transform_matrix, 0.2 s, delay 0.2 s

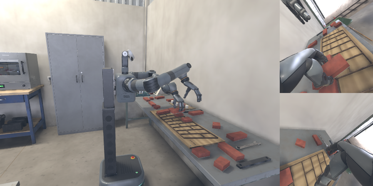R 519 -399 251, -1 0 -100, 57 -82 0, 96, tips 17 -13 122, 29 106 123, 6 107 125, -18 107 121. L 502 -217 102, 0 -1 -100, -34 94 -1, 45, tips 17 -16 123, 26 -78 124, 6 -78 124, -13 -42 57. Base. Camera -110 -1358 530, 21 95 -22, 98 -22 1
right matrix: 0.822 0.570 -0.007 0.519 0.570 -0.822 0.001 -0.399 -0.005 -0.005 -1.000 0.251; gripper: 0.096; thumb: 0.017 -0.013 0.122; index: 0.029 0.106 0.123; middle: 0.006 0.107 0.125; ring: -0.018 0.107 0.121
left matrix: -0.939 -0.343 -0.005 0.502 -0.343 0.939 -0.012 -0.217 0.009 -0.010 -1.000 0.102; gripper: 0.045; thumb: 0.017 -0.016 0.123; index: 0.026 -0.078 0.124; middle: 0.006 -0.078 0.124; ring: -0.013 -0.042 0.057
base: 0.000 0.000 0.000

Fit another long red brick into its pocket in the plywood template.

right matrix: 0.822 0.570 -0.006 0.519 0.570 -0.822 0.001 -0.399 -0.005 -0.004 -1.000 0.251
left matrix: -0.981 -0.195 -0.004 0.466 -0.195 0.981 -0.003 -0.267 0.004 -0.002 -1.000 0.102; gripper: 0.030; thumb: 0.019 -0.039 0.118; index: 0.025 -0.066 0.122; middle: 0.006 -0.065 0.121; ring: -0.013 -0.041 0.058
